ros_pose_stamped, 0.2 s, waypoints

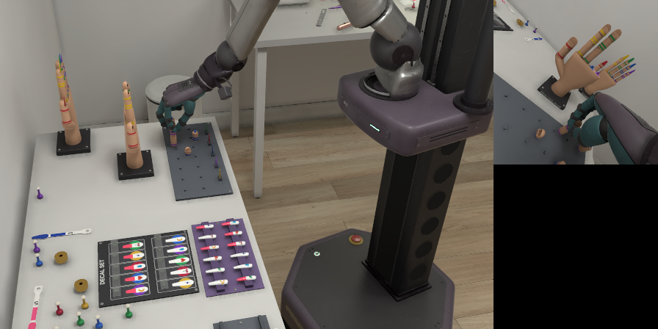R 513 -249 831, 12 -16 -98, 96 -23 16, 1, tips 16 40 123, 23 50 124, 6 62 127, -10 38 59, -22 41 51. Base. Camera 922 966 1629, -37 -72 -58, -90 44 1
pose: {position: {x: 0.5134, y: -0.2493, z: 0.8306}, orientation: {x: 0.784, y: 0.613, z: -0.003, w: 0.102}}
gripper: {position: 0.0008}
thumb: {thumb_x: 0.0157, thumb_y: 0.0404, thumb_z: 0.1235}
index: {index_x: 0.0232, index_y: 0.0501, index_z: 0.1240}
middle: {middle_x: 0.0056, middle_y: 0.0622, middle_z: 0.1267}
ring: {ring_x: -0.0095, ring_y: 0.0382, ring_z: 0.0588}
little: {little_x: -0.0220, little_y: 0.0415, little_z: 0.0509}
base: {forward: 0.0000, left: 0.0000, turn_left: 0.000}

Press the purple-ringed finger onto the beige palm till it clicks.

pose: {position: {x: 0.5135, y: -0.2496, z: 0.8266}, orientation: {x: 0.783, y: 0.613, z: 0.000, w: 0.103}}
gripper: {position: 0.0000}
thumb: {thumb_x: 0.0150, thumb_y: 0.0479, thumb_z: 0.1208}
index: {index_x: 0.0227, index_y: 0.0497, index_z: 0.1233}
middle: {middle_x: 0.0056, middle_y: 0.0565, middle_z: 0.1246}
ring: {ring_x: -0.0096, ring_y: 0.0384, ring_z: 0.0584}
little: {little_x: -0.0218, little_y: 0.0415, little_z: 0.0508}
